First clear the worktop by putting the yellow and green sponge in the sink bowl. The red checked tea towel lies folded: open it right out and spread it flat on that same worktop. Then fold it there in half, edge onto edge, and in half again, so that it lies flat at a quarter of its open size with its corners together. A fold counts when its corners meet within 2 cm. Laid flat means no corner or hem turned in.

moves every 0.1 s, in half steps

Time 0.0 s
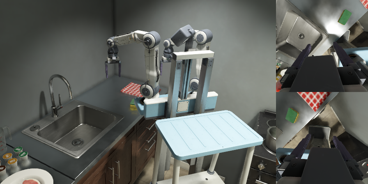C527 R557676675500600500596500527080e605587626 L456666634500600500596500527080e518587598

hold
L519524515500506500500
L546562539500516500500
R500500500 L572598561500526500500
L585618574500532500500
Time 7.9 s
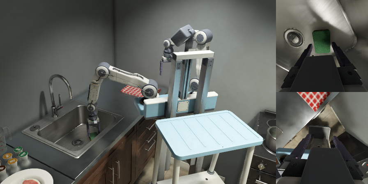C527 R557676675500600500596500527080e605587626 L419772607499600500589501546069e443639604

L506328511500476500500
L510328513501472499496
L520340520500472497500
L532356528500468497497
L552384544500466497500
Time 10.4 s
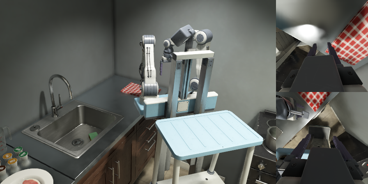C527 R557676675500600500596500527080e605587626 L521730687507600502476500597038e518604647

L609530586500478497500
L574532558
L541528532
L516518512
hold
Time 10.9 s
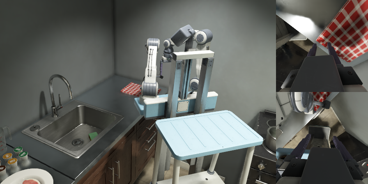C527 R557676675500600500596500527080e605587626 L535735698507600502467500594038e526611655

hold
hold
hold
L484524499503500500500
L473546499506500503500
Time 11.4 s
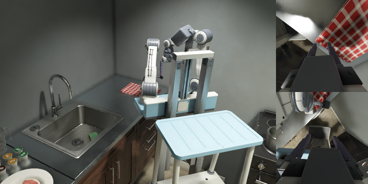C527 R557676675500600500596500527080e605587626 L534737698508600503467499594038e526611655

L472546498
L482530499504500501500
hold
hold
hold
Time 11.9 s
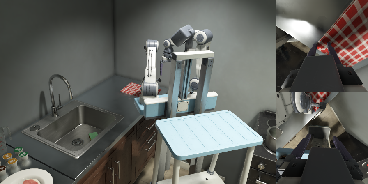C527 R557676675500600500596500527080e605587626 L531742698507600506467497594038e524614658

hold
hold
L501502501
L501504501
L501506501
L500506500
L500506500
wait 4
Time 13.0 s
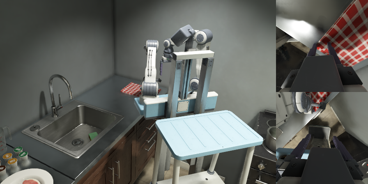C527 R557676675500600500596500527080e605587626 L531742698507600506467497594038e524615659

L501504499500500500490
L501504496500500500490
L503506491500500500492
L503506489
L504506487499500499491
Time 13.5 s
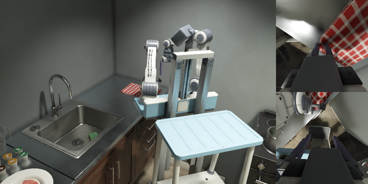C527 R557676675500600500596500527080e605587626 L532742698506600507467496594013e525614658

L505506486
L505506486497500500495
L504506484
L504506484497500500495
L504506484
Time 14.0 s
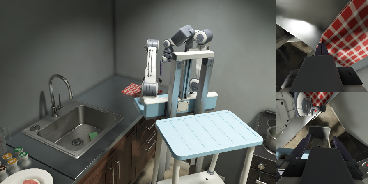C527 R557676675500600500596500527080e605587626 L532742696507600506467496594002e525614658

L504506484
L504506487
hold
hold
hold
L496468510
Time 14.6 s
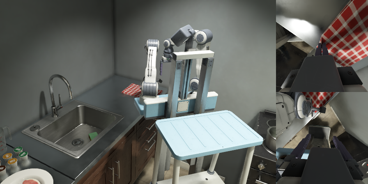C527 R557676675500600500596500527080e605587626 L533742694507600506467496594002e525613657

L492444520
L492444523500500500500
L495466514
hold
hold
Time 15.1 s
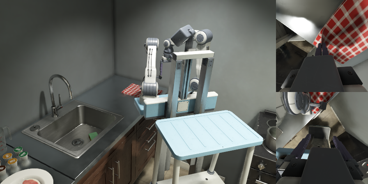C527 R557676675500600500596500527080e605587626 L532735697507600505467497594002e524610654

hold
hold
R502526513500528500495 L496488521503504500500
R502554524500556500490 L494476541504506501500
R503576537500578500500 L491466561507510501500
R502584541500588503495 L488464567507510501500
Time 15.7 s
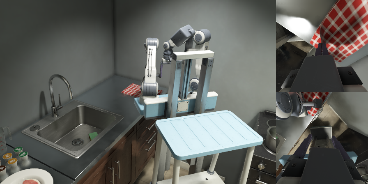C527 R557682678500600500600500506070e602588629 L531732702507600507469495595002e524610654

R503586542500590503500 L488462569507512501500
R503588542500590503495 L488462569507512501500
R505588541500590500500 L490462571506512503500
R503588542500592500494 L490462571509512503500
R503586542500592500500 L488460569509510503500
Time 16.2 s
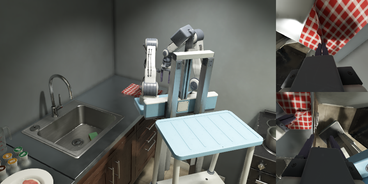C527 R557697686499600500588501453054e594591641 L529726714506599511476491597002e522611655

R503588542500592503495 L488460569509510503500
R502586541500590503500 L490460568506510503500
R501586540500590503497 L491464567506512503500
R488584536500590500500 L490468560506510503500
R469580529500590500500 L492472548506508503500
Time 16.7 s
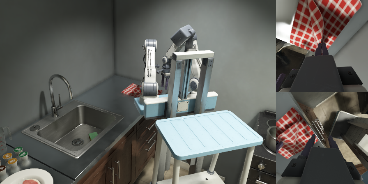C527 R558714694498600500544501410046e586597655 L527718728505599515483486598002e521614658

R442576519500588500500 L495480534504506501500
R421572510499586499500 L496488521
R402570503499586499500 L499494510
R398566499499582499500 L499498504
R422552497500560500500
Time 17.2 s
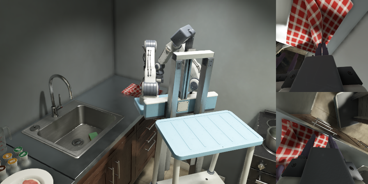C527 R545729697499600500487500401046e572608664 L526715733505598517486484598002e521615659

R455536498
R482520499
hold
R497502500500502500500
R500500500
